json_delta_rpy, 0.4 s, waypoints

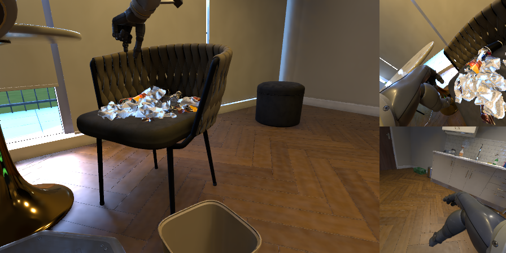R 465 -173 790, 50 -10 -86, 21 -95 24, 96, tips 15 -12 123, 21 106 124, 4 106 125, -13 107 122, -28 104 102. L 432 348 689, -5 32 -95, 14 -94 -32, 26, tips 15 -19 124, 15 -75 126, 6 -43 74, -10 -40 66, -21 -39 59. Camera 135 -367 678, 56 77 -31, 80 -60 -2

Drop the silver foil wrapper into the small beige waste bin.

{"right": {"position": {"x": 3.8, "y": -17.5, "z": 5.1}, "rotation": {"roll": -0.2, "pitch": -3.0, "yaw": -1.0}}, "left": {"position": {"x": 25.1, "y": 7.4, "z": -6.8}, "rotation": {"roll": 3.6, "pitch": 9.4, "yaw": -13.9}, "thumb": {"thumb_x": 0.1, "thumb_y": 0.4, "thumb_z": 0.0}, "index": {"index_x": 0.1, "index_y": 0.2, "index_z": -0.6}, "middle": {"middle_x": -0.1, "middle_y": 0.0, "middle_z": 0.1}, "little": {"little_x": 0.6, "little_y": 0.4, "little_z": 0.1}}}
